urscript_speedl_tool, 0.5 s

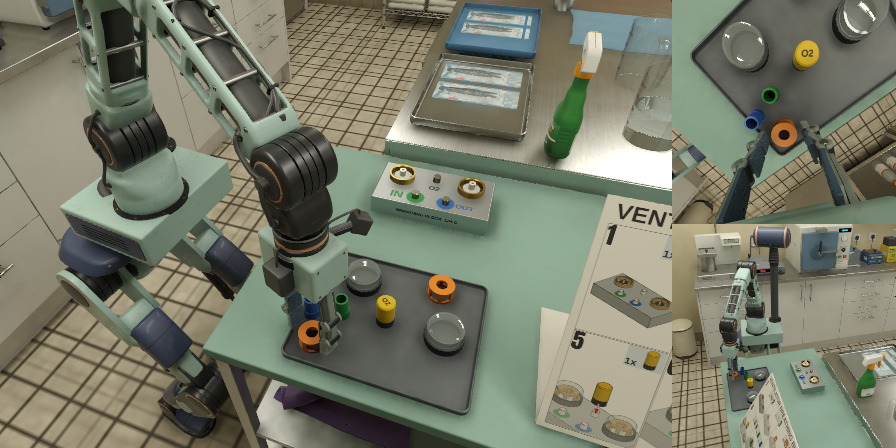R -51 552 365, 0 100 -1, 72 0 -69, 54. Base. Camera 1452, -2 69 72, 100 3 0

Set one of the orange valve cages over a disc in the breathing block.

speedl(in_tool([0.000, 0.000, -0.001, 0.00, 0.00, 0.00]), a=5)
rq_move(187)
set_base([0.000, 0.000, 0.000])
